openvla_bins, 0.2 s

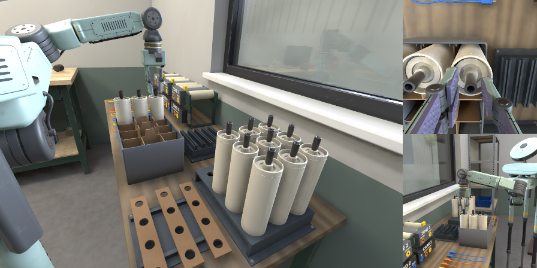R -190 -188 780, -5 89 45, 89 -16 42, 28. Base. Camera 403, 5 -90 -44

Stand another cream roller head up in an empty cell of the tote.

133 108 113 128 128 128 59 128 128 128
